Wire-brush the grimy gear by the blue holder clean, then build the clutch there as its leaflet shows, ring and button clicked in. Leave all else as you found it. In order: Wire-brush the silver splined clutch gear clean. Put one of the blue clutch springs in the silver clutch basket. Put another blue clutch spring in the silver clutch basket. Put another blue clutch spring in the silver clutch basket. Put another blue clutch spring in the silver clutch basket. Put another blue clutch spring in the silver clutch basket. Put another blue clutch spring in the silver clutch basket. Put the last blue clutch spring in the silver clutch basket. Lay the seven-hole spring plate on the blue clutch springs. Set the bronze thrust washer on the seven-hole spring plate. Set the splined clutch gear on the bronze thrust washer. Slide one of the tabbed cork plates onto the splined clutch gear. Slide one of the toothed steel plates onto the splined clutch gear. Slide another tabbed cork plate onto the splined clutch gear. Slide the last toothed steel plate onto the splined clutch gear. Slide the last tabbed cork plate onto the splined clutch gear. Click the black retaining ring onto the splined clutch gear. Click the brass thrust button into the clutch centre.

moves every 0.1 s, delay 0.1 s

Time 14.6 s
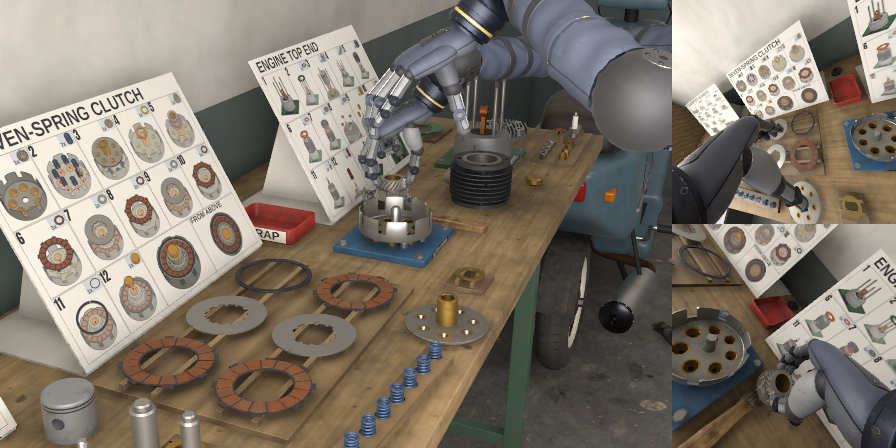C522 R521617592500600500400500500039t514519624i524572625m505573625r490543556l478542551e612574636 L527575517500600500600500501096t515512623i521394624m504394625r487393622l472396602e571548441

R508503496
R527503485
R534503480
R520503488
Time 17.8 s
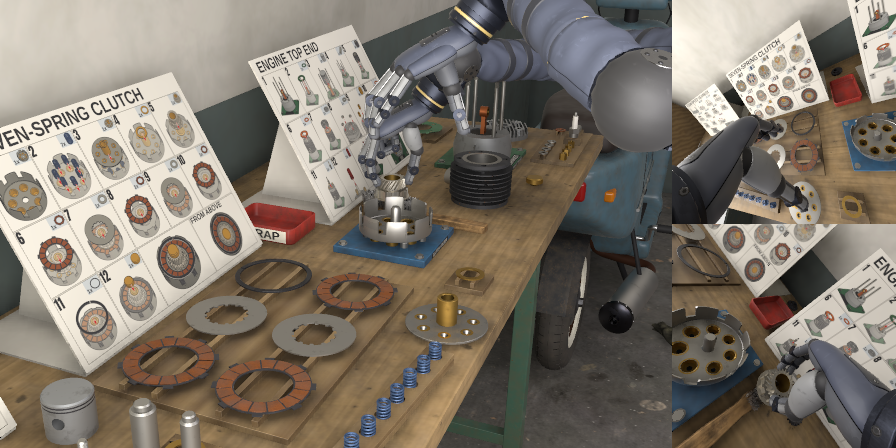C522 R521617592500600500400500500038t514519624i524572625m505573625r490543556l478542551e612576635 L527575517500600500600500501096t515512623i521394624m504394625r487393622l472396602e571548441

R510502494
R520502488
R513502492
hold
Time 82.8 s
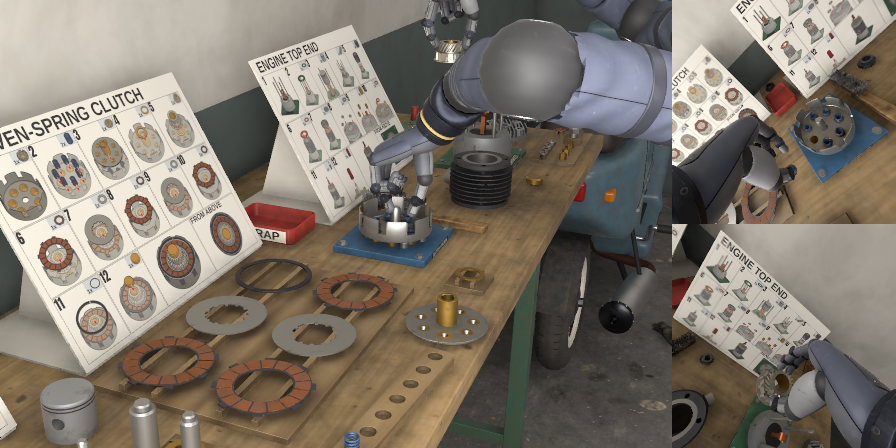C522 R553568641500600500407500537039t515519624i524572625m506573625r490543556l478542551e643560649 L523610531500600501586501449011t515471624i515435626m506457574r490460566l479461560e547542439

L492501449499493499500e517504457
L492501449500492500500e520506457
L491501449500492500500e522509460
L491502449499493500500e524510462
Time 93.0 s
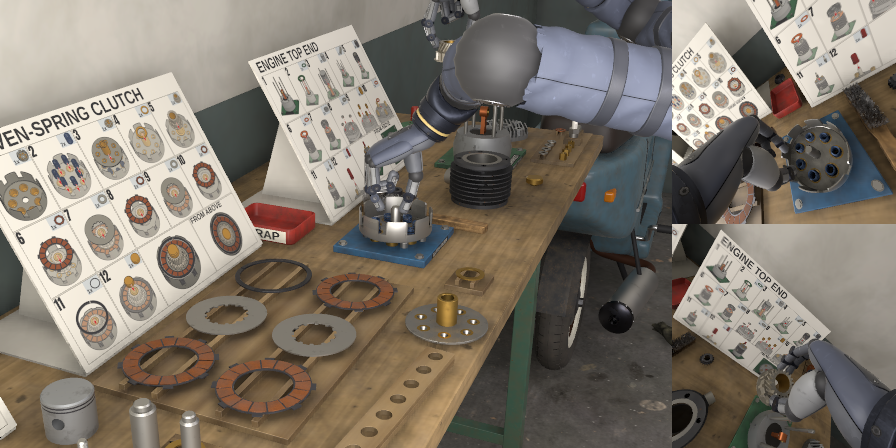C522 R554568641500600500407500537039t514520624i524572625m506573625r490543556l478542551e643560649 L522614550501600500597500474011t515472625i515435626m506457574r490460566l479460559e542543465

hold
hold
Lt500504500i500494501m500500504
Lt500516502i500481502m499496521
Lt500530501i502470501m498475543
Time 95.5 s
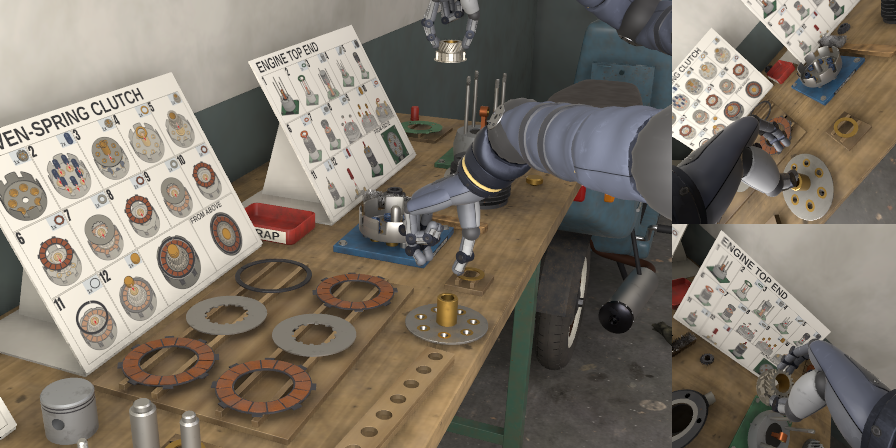C522 R554568640500600500407500537039t514520624i524572625m506573625r490543556l478542551e644560649 L535614494499600501574501432036t515478624i524427625m506427625r490460566l479461559e572552400

L504503486499504500500t500501500
L501501495t500501500
L500500499t500499500
Lt500499500
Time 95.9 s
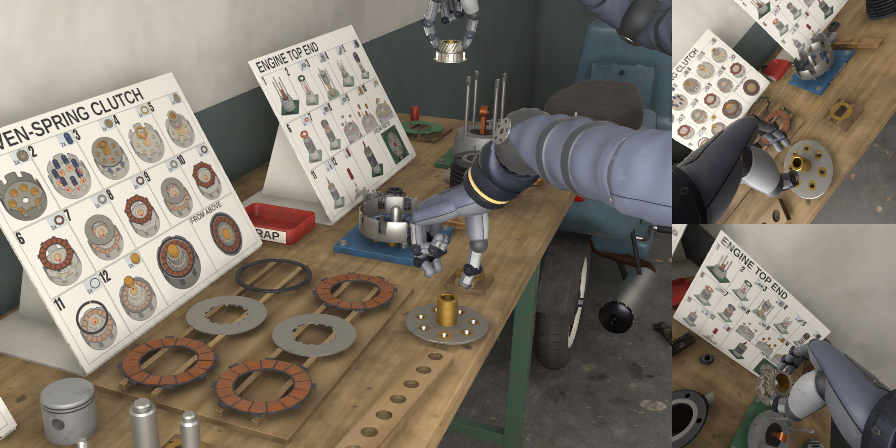C522 R554568641500600500407500537039t514520624i524572625m506573625r490543556l478542551e644560649 L536615490499600500571500430037t515479624i524428625m506427625r490460566l479461560e576554396

hold
L500505499
L500512499500500499500
L500516500
L500517500
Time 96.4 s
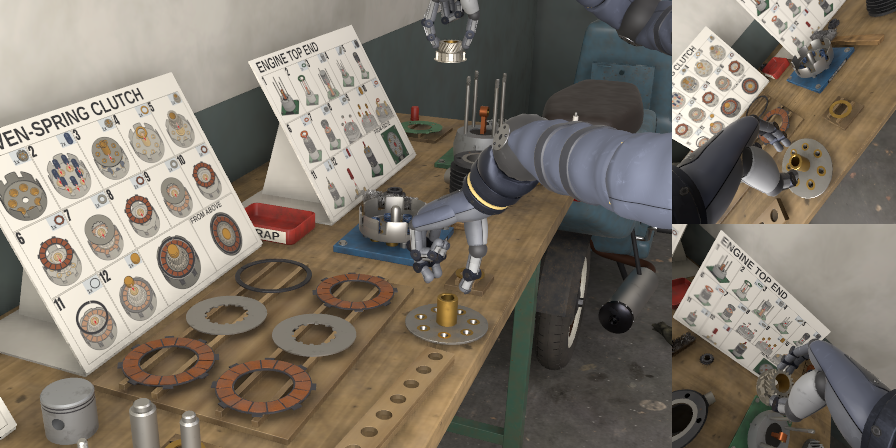C522 R554568641500600500407500537039t514520624i524572625m506573625r490543556l478542551e644560649 L536618490500600500571500430036t515479624i524428625m506427625r490460566l479461560e576555397

L501515500
L501511500
L501506500
hold
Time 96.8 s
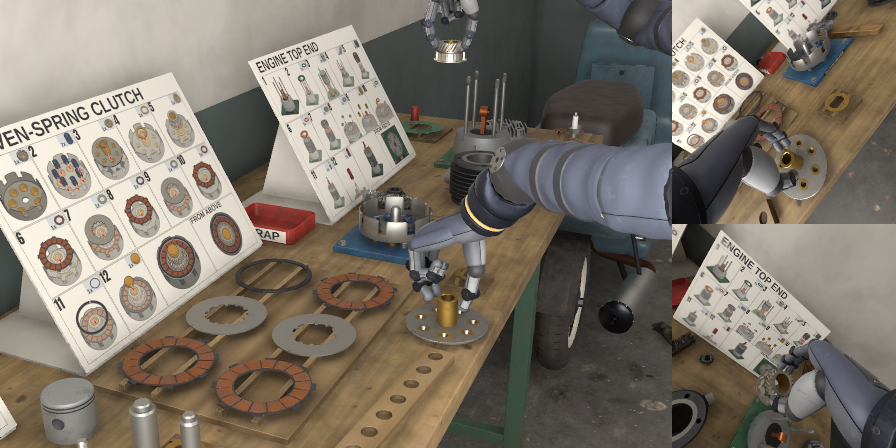C522 R554568641500600500407500537039t514520624i524572625m506573625r490543556l478542551e644560649 L536624490500600500571500430036t515479624i524428625m506427625r490460566l479461560e574556398

L500500499
hold
hold
hold
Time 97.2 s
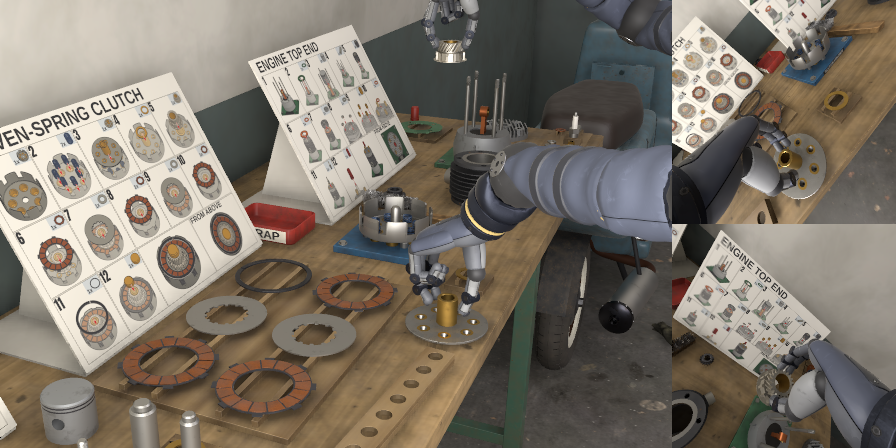C522 R554568641500600500407500537039t514520624i524572625m506573625r490543556l478542551e644560649 L536624490500600500571500430036t515479624i524428625m506427625r490460566l479461560e575556398

Lt500496500i500505500m500505500
hold
Lt500496500i500505500m500505500
Lt500496500i500505500m500505500
Li500505500m500505500
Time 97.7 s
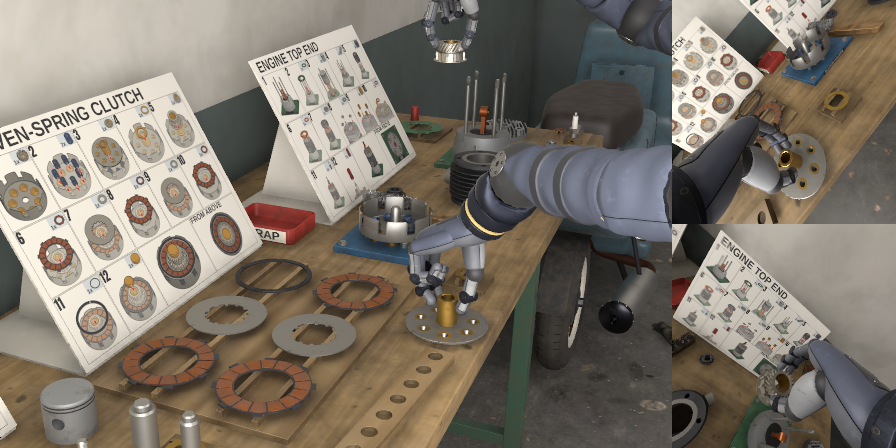C522 R554568641500600500407500537039t514520624i524572625m506573625r490543556l478542551e644560649 L536624490500600500571500430025t515474624i524434625m506433625r490460566l479461560e575556398

Lt500496500i500505500m500505500
Lt499500500i500501500m500501500
Lt501492498i499504499m500504498r500500498l500500499
Lt501483495i499508497m499507496r500500497l500500497
Lt502479493i498510496m499510495l501500497
L500497500r500500497
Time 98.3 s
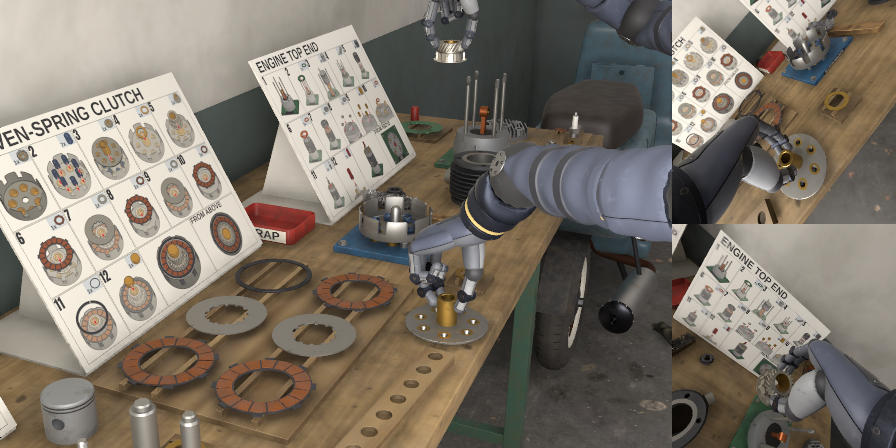C522 R554568641500600500407500537039t514520624i524572625m506573625r490543556l478542551e644560649 L536624490500600500571500430020t515471624i524437625m506437625r490460564l478461558e575556398

L500487501t502480494i498510497m500510497r500500497l501499497
L499477505i499511497r500500497
L498471515r500500497l500500498
L496469526m500510496r500500497l500500498
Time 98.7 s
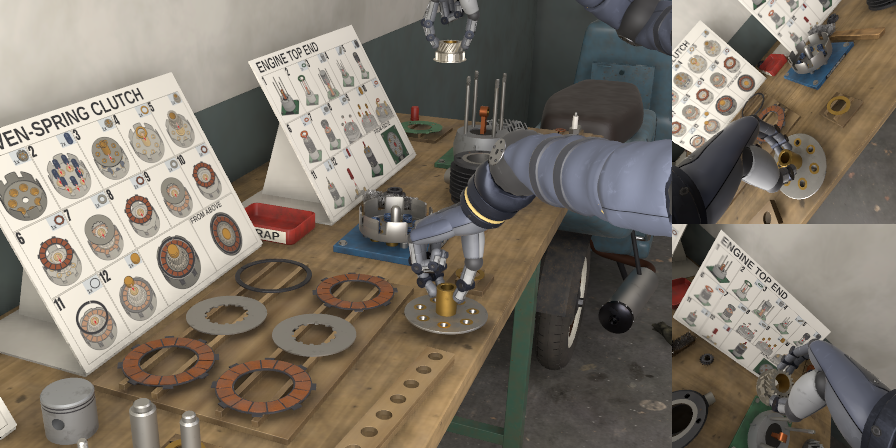C522 R553568640500600500407500537039t514520624i524572625m506573625r490543556l478542551e643560649 L535618492500600500571500430019t515471624i524437625m506437625r490460561l479460555e573554399

L494473535
L493477542r500499498l500499498
Rm500486495 L493481545
L492484546
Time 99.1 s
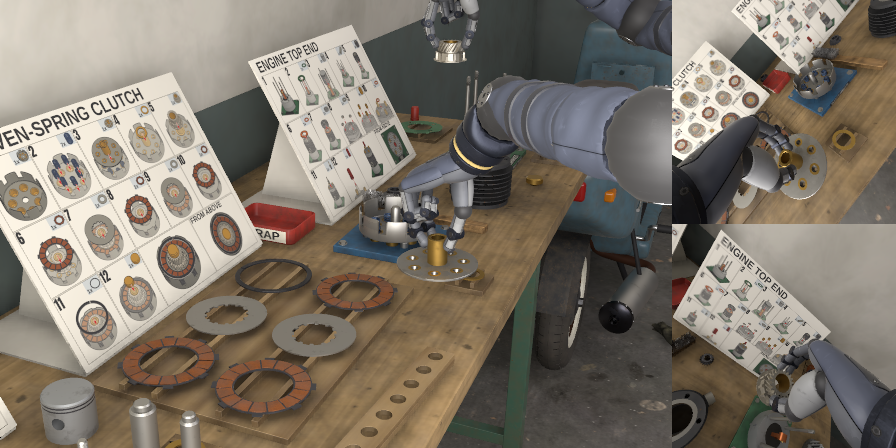C522 R553568641500600500407500537039t514520624i524572625m506573625r490543556l478542551e644560649 L533607508500600500571499430019t515471624i524437625m506437625r490460558l479459553e559545414

L492487547r499499499l500499499e474483546
L492489548e478483546
L492492548
L492494548r500499499l500500499
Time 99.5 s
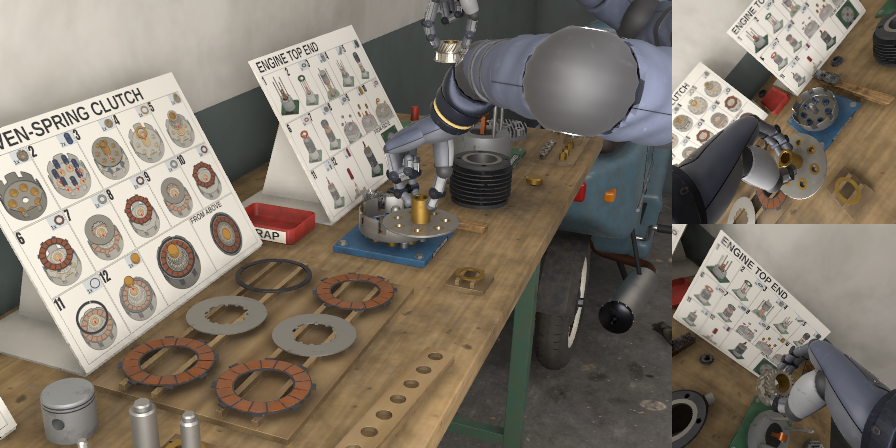C522 R553568641500600500407500537039t514520624i524572625m506573625r490543556l478542551e643560649 L529602530501600500571499430019t515471624i524437625m506437625r490459557l478458552e549539435

L492497548501500501500
L492500547e490497547
L493505542
L494509533
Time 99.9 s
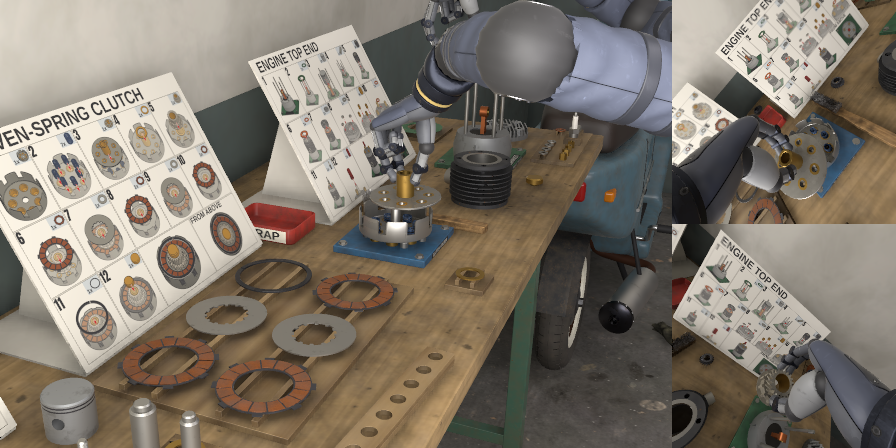C522 R553568641500600500407500537039t514520624i524572625m506573625r490543556l478542551e643560649 L525602551500600500571500430019t515471624i524437625m506437625r490458556l478458551e544538456

L496513519
L498514507
L499508501
hold
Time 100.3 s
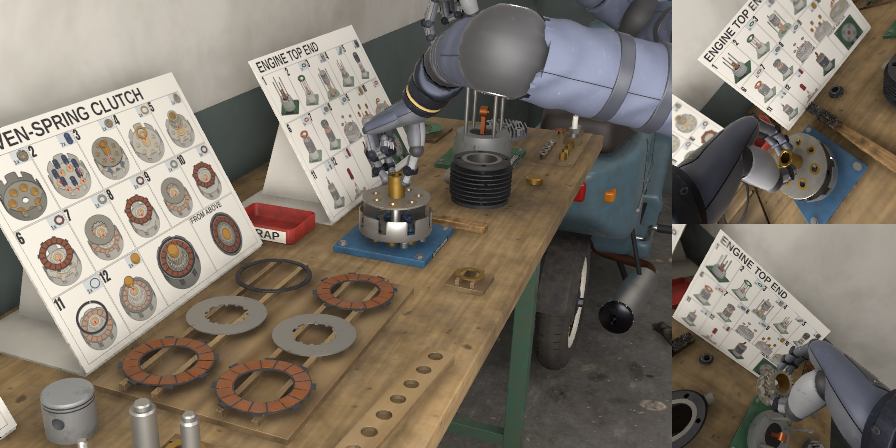C522 R553568641500600500407500537039t514520624i524572625m506573625r490543556l478542551e643560649 L524607559500600500571500430019t515471624i524437625m506437625r490458556l478458551e543541462

hold
hold
L501499499
L501501499
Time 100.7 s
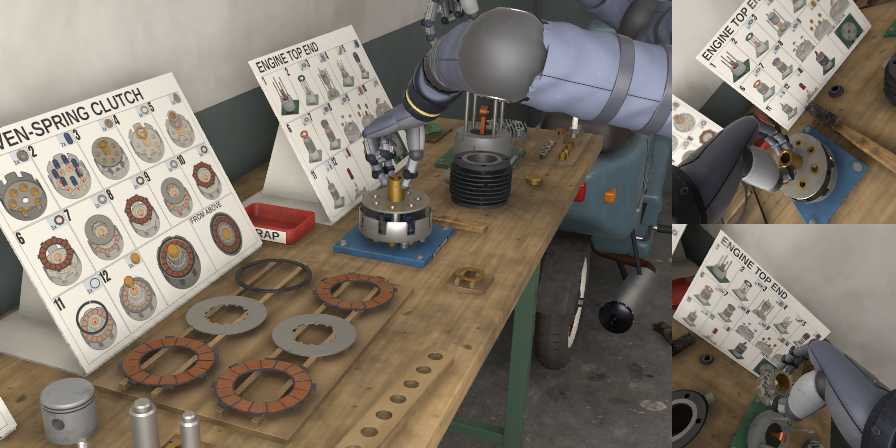C522 R553568641500600500407500537039t514520624i524572625m506573625r490543556l478542551e643560649 L524607559500600500571500430019t515471624i524437625m506437625r490458556l478458551e543542462

L501506498499500502500
L502511498
L501514499
L500514500500500501500
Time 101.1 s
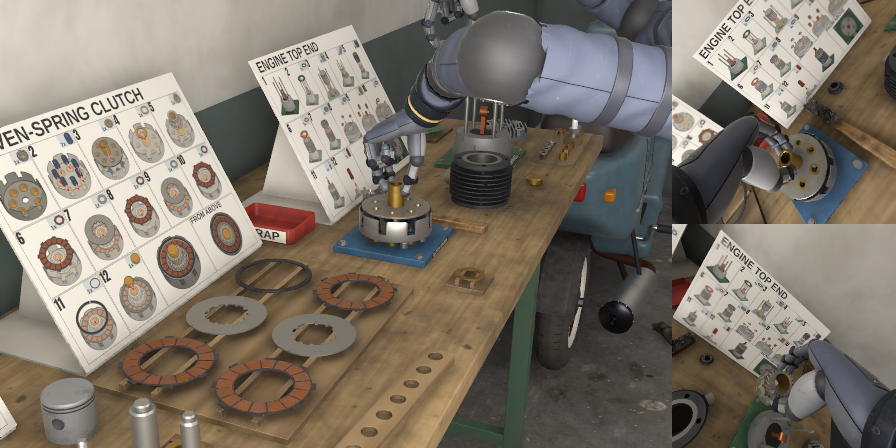C522 R553568641500600500407500537039t514520624i524572625m506573625r490543556l478542551e643560649 L524611559498600499571501430019t515471624i524437625m506437625r490458556l478458551e542544463

L500511500e499504503
L501507499e500500502
L501503499
hold
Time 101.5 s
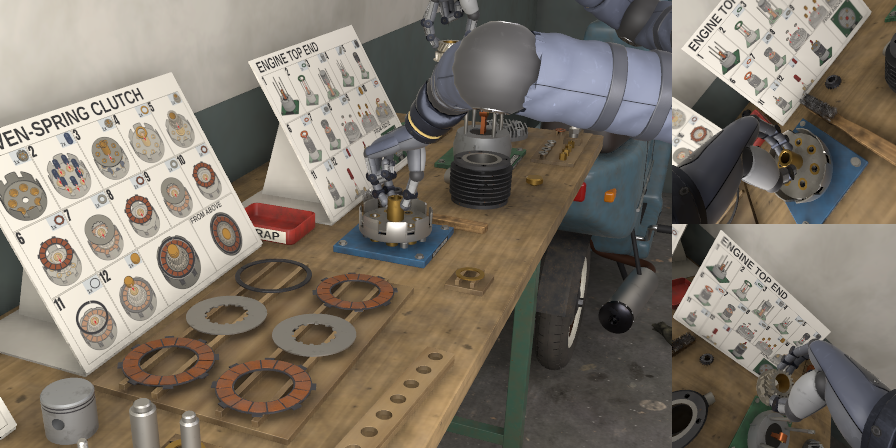C522 R553568641500600500407500537039t514520624i524572625m506573625r490543556l478542551e643561649 L524616559497600499571501430019t515471624i524437625m506437625r490458556l478458551e542545464

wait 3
Lt501487496i498507498m500507497
Lt500497499i500502499m500502499
Lt500501500i500499500m500499500
Lt500502500i500498500m500498500
Lt500503500i500497500m500497500
Lt500505500i500494500m500494500r500500501l500500501
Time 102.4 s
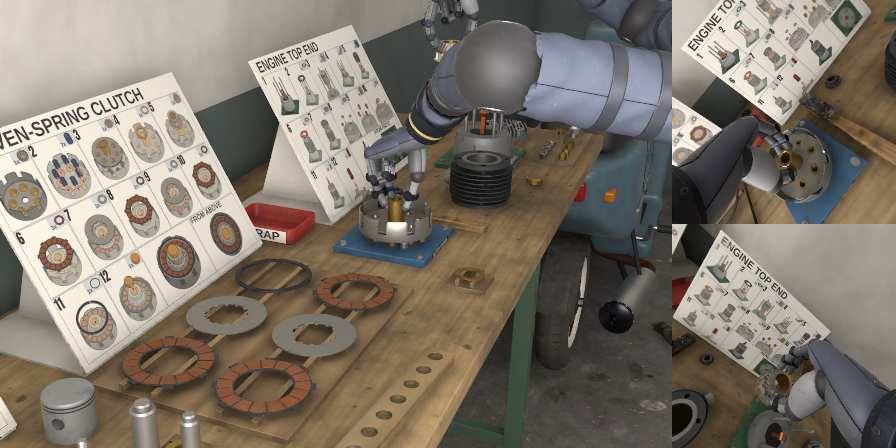C522 R554568641500600500407500537039t514520624i524572625m506573625r490543556l478542551e643560649 L524616559497600499571501430025t515474624i524434625m507434626r490458556l478458551e542545464

Lt500506500i500493500m500492500r500500503l500501504
Lt500504500m500495500r500501503l500501503
Lr500502507l501502505
Lr500501505l501500503
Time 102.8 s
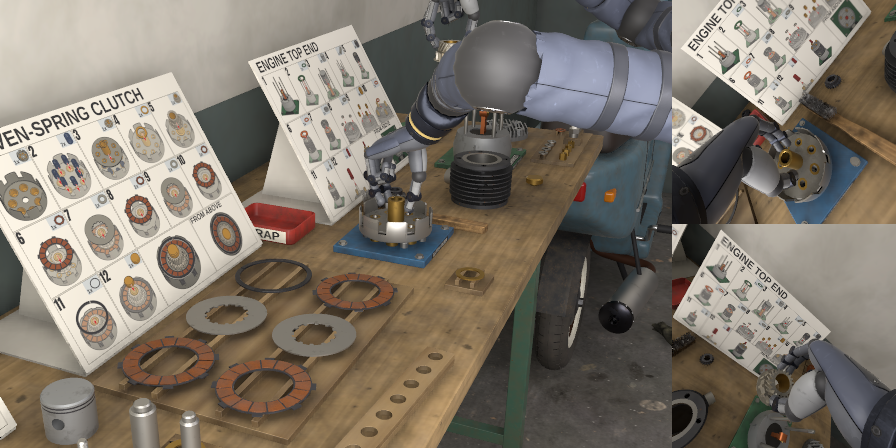C522 R553568641500600500407500537039t514520624i524572625m506573625r490543556l478542551e643560649 L524616559497600499571501430036t515479624i524428625m507428626r490459560l478460555e542545464

L500498500r500501504l500500503
L500490500r500500502l500500502
L500483500r500500502
L501480499
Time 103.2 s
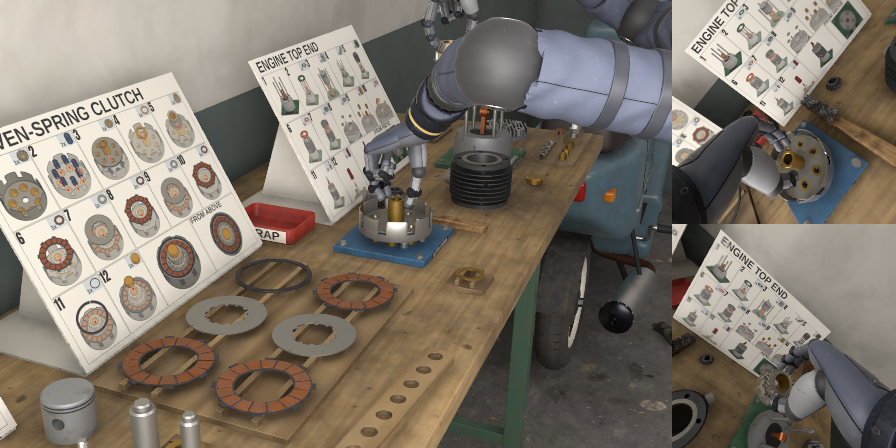C522 R553568641500600500407500537039t514520624i524572625m506573625r490543556l478542551e643560649 L524612559497600499571501430037t515479624i524427625m507428626r490460565l478460558e542543463

L501482499r500500501l501500501
L501490500
L500497500
Ll500501501
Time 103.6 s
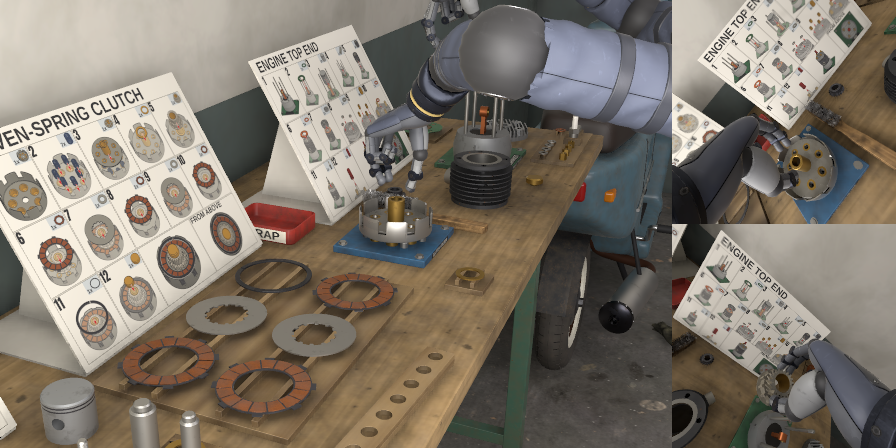C522 R554568641500600500407500537039t514520624i524572625m506573625r490543556l478542551e643560649 L524607559497600499571501430037t515479624i524427625m507428626r490460566l479460559e543541462

hold
Li499500500
Lt500505501i499494501m499506497
Lt500515502i496482502m498521483
Lt500526500i494474500m499526466
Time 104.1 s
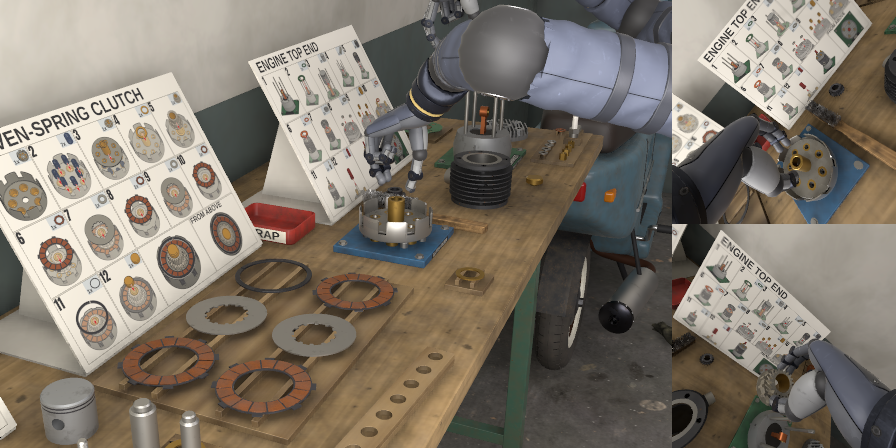C522 R554568641500600500407500537039t514520624i524572625m506573625r490543556l478542551e643560649 L524607559497600499571501430042t515485625i523420627m505437620r490460566l479461560e543541462

Lt500527498i493476497m501520459
Li495485496m501509471
Lt500509498m501501485
Li499497499m500500492
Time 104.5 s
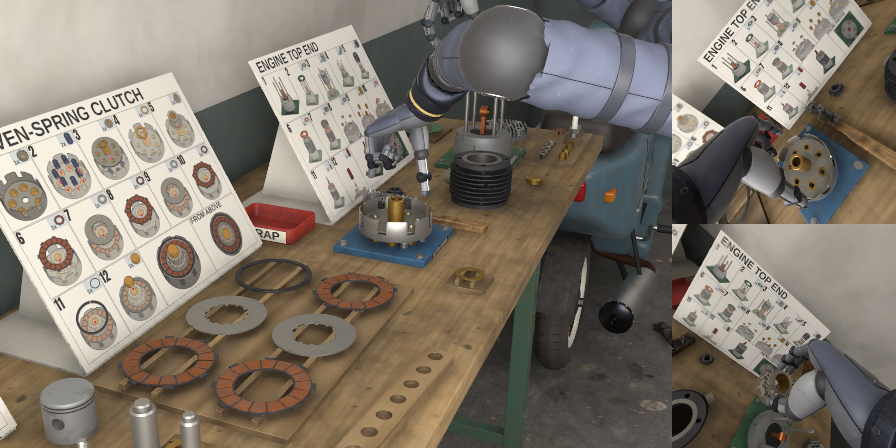C522 R554568641500600500407500537039t514520624i524572625m506573625r490543556l478542551e643560649 L524607559497600499571501430070t515511623i516396624m506457579r490460566l479461560e543541462

hold
L501499499t500498501i499507502
L505499493500498500500t500489501i499518498
L510499484500496500500t500489501i500517496
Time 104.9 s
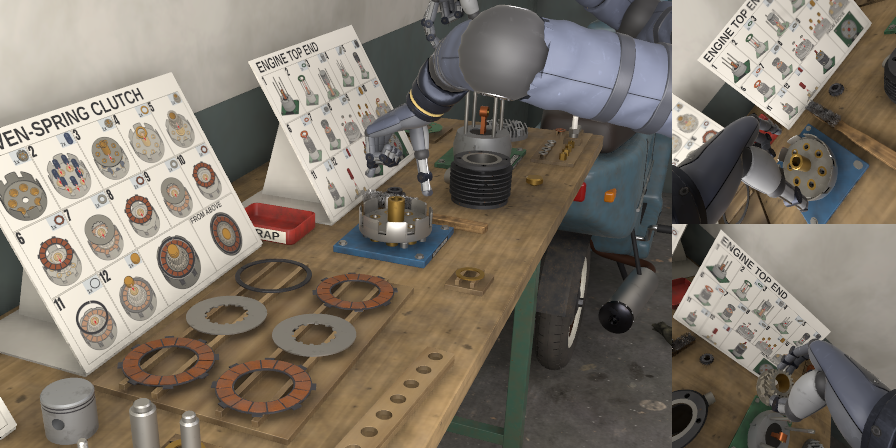C522 R553568641500600500407500537039t514520624i524572625m506573625r490543556l478542551e643560649 L525607557497600499572501431065t515509624i515403625m506456574r490460566l479461560e543541461

L515501476500494499500t500487501i500513490e502496482
L519505469500492499500i501511485e503497478
L522510464500491499500i500504493e503500475
L524513461500490499500t500500497i501504493e504502474
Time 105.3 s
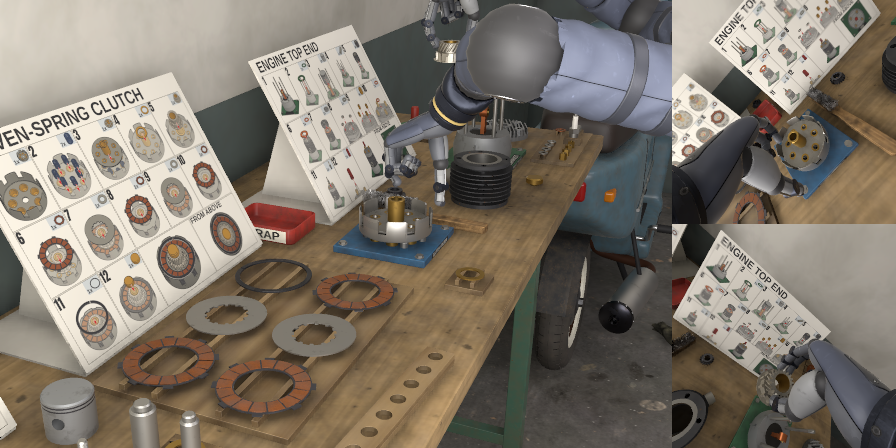C522 R554568641500600500407500537039t514520624i524572625m506573625r490543556l478542551e643560649 L533610544498600499580501439042t515496625i515421610m506456574r490460566l479461560e544540452

L524514461500490499500t500496493
L524516462500490499500t501490486
L522516465500491499500t501488489i500501500
L519516470500492499500t500494501i501505499m500500498r500500498l500499498
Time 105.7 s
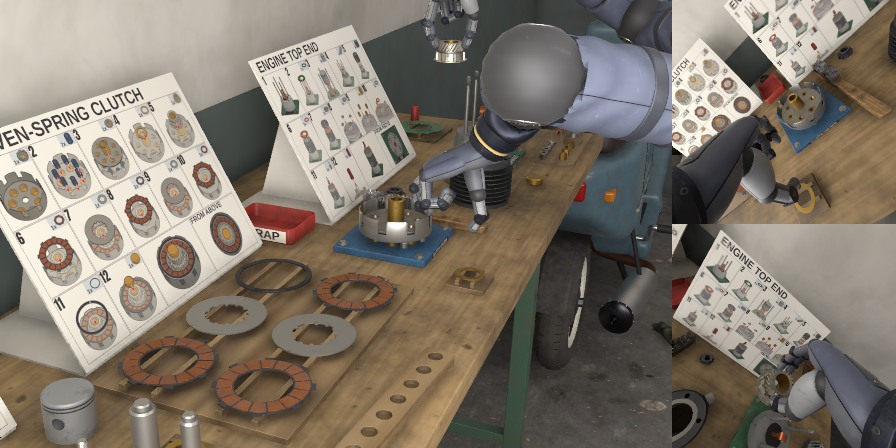C522 R554568641500600500407500537039t514520624i524572625m506573625r490543556l478542551e643561649 L543616528499600500588501452032t516486613i516422608m506456574r490460566l479461560e546544440

L514516478500494499500t499502500i500499500m500500501r500500501l501500500
Rt503528492m500485494 L509514485499496500500t500500495i500499500m500500501r500500501
L505509492499498500500t500496496i500503499m500500499r500500499l501500500
Lt500502497i500499500m501500500r500499500l500500501
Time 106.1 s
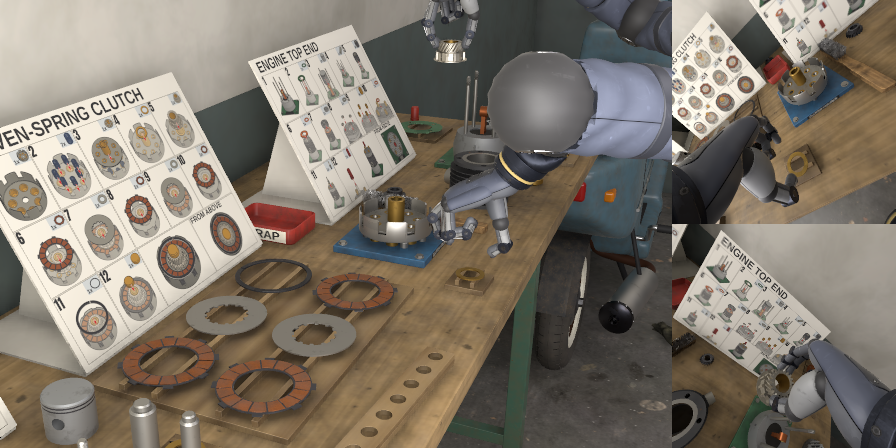C522 R553568641500600500407500537038t515519624i523572625m505573625r490543556l478542551e643561649 L548622521500600500591500458029t516484611i516424607m506456574r490460566l479461559e546548437

Lt499500500i500501500m501500500r500499500l499500500
Lt500500496i499497501m500500501r500500501
L500500500
L501506500t501499496i500498500l501500500e499500504
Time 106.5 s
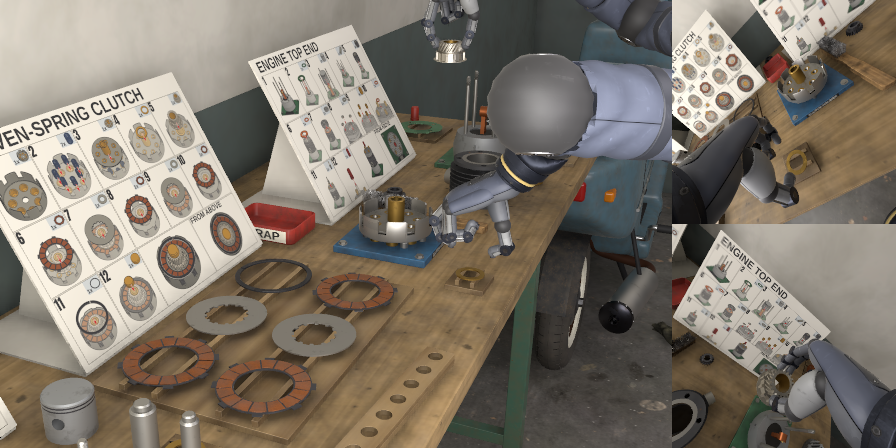C522 R554568641500600500407500537038t515519624i523572625m505573625r490543556l478542551e643561649 L548622521500600500591500458029t515484609i516423608m506456574r490460566l478461560e546548437

L501513500
L501517500
L501518500
L500514499
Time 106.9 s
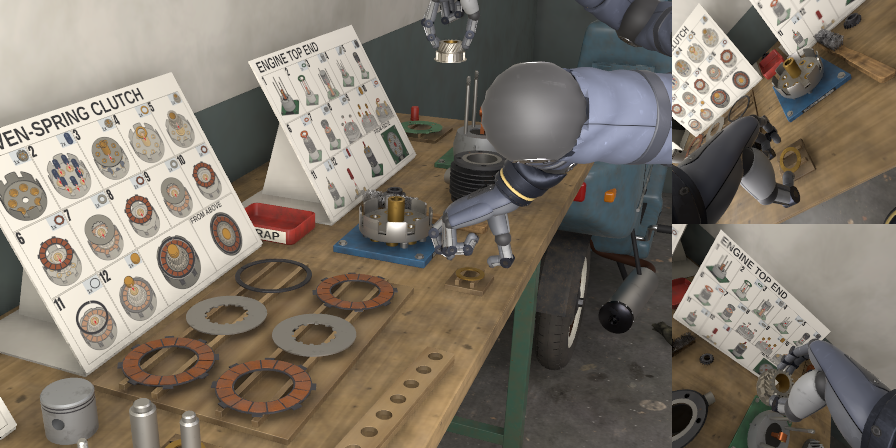C522 R554568641500600500407500537038t515519624i523572625m505573625r490543556l478542551e643561649 L548629521500600500591500458030t516484607i516422608m506456574r490460566l479461560e545552439

L500510499
L501506499
hold
L500500500
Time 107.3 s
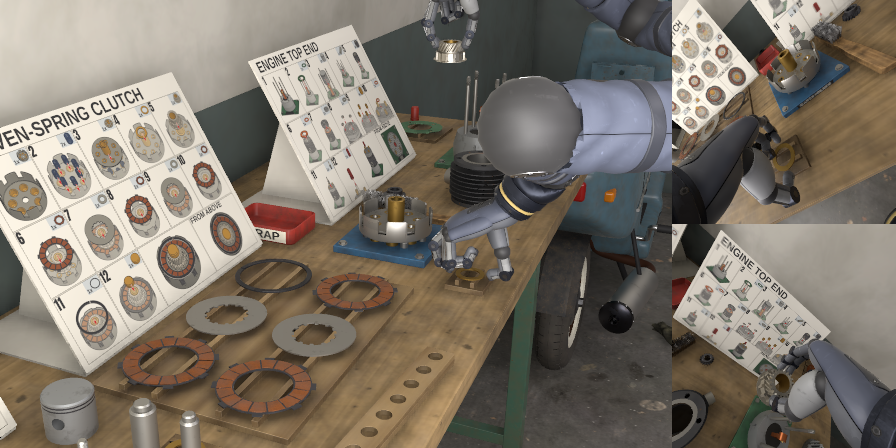C522 R554568641500600500407500537038t515519624i523572625m505573625r490543556l478542551e643561649 L548632521500600500591500458030t516484607i516422608m506456574r490460566l479461560e545554439

hold
Lt500498500i500503500
Lt500495500i500505500
hold
Lt501496500i501505500
Li501505500
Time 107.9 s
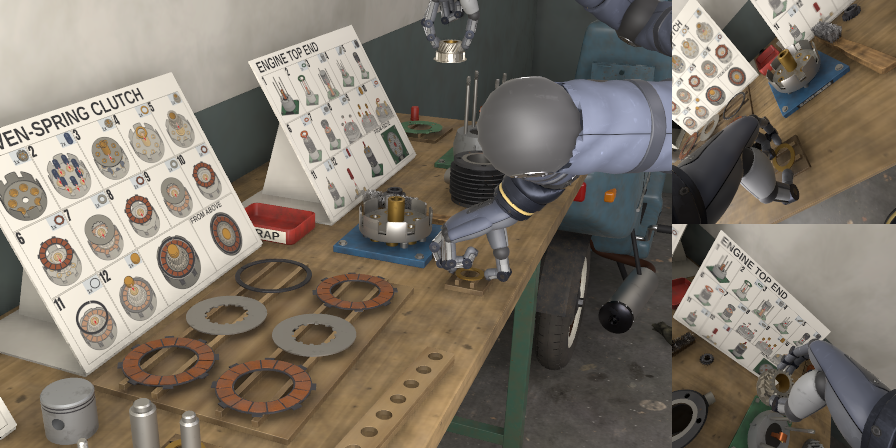C522 R554568641500600500407500537038t515519624i523572625m505573625r490543556l478542551e643561649 L548632521500600500591500458023t516479607i516426608m506456574r490460566l479461560e545554439

Lt500502500i500501500
Lt499500499i500502499m500500499r500500499l500500499
Lt499498499i500502499m500500497r500500497l500500498
L500499500t500496499i501503499l500500497
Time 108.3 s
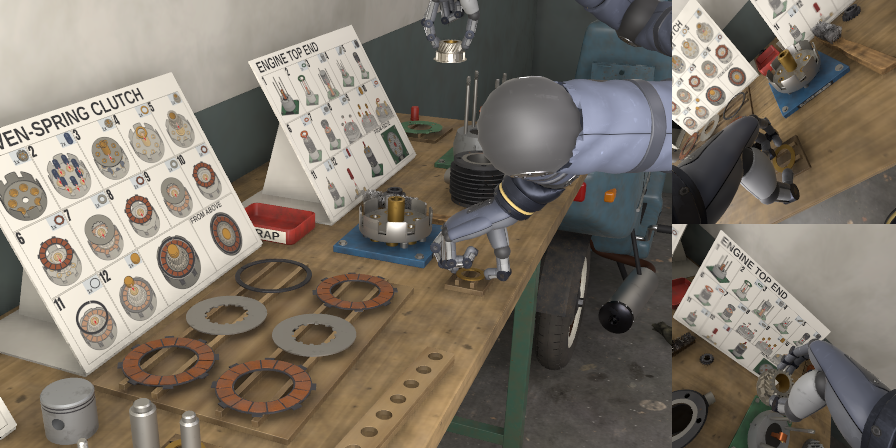C522 R554568641500600500407500537038t515519624i523572625m505573625r490543556l478542551e643561649 L548632521500600500591500458022t516480606i517429607m506456573r490460565l479461559e545554439

L499491501501500499500t501496499i501504499m500500497r500500497
L497482503502500499500t501496499m500500497r500500497l500499498e503488497
L489477511504501498500m500500497l500499498e503485495
L481477519507502496500i500504499m500500497r500499497e503489493
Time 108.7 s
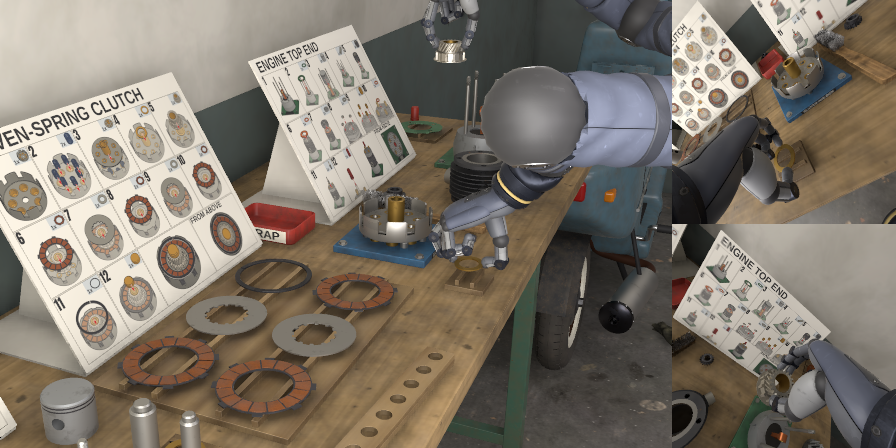C522 R554568641500600500407500537038t515519624i523572625m505573625r490543556l478542551e643560649 L546625523502600503591500458021t517479606i517429607m506456569r490460562l479460556e546550438

L475478526510502495500t500498499i500503499l500499498e502493496
Rt501528492i499487497 L471480530512502495500e501495500
L468483532513503494500i500504499
L468485534513503494500t500497500i501505499m500500499
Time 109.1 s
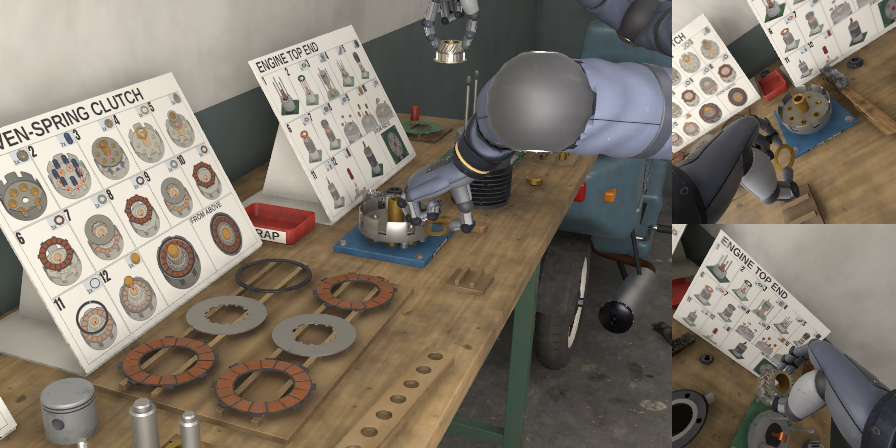C522 R554568641500600500407500537038t514520624i524572625m505573625r490543556l478542551e643561649 L533617537511597520589499454021t517478606i517428608m506456567r490459559l478459554e546548438

L470489531511503495500t499497499r499499499l500500499
L474494527510502495500
L479498522508501496500e495505514
L485502515505501498500l501500500e496504512
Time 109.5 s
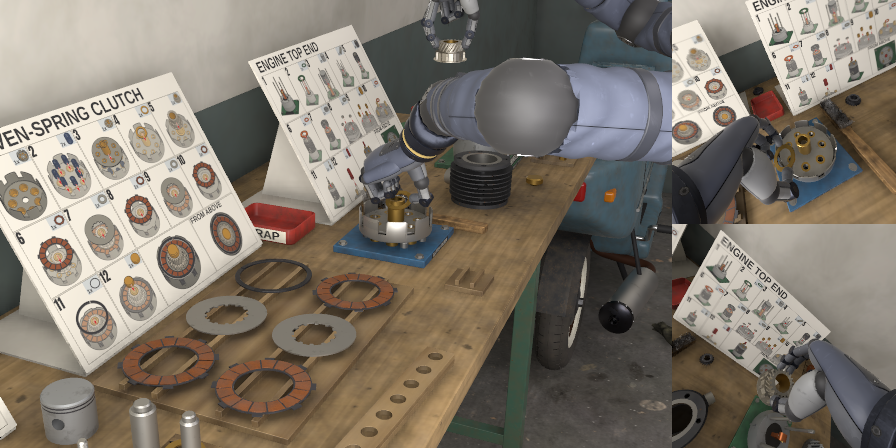C522 R553568641500600500407500537038t514520624i524572625m506573625r490543556l478542551e643560649 L522613550519592533587499451021t517478606i517429608m506456566r490458559l478459553e544550443

L492502508503501499500t500497499r500500501l501500501e498503506
hold
hold
Lt500498499i500504498
